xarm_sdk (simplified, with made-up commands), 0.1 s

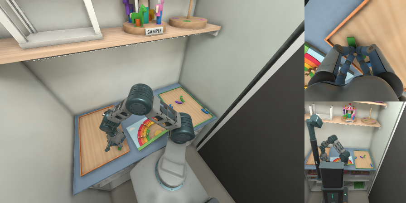R 383 217 35, 0 0 -100, 99 16 0, 9, tips 0 -14 158, 15 0 158, 0 15 158, -15 0 157. Base. Camera 12 128 788, 62 -30 -73, -44 -90 0
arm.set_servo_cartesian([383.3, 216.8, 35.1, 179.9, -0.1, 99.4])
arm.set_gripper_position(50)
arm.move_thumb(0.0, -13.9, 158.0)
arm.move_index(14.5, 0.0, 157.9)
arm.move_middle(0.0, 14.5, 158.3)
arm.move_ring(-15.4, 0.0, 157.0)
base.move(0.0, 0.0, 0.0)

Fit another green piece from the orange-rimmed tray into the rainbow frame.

arm.set_servo_cartesian([383.3, 216.8, 37.5, 179.9, -0.1, 99.4])
arm.set_gripper_position(52)
arm.move_thumb(0.0, -14.5, 156.6)
arm.move_index(14.2, 0.0, 157.6)
arm.move_middle(0.0, 13.8, 157.8)
arm.move_ring(-11.4, 0.0, 157.0)
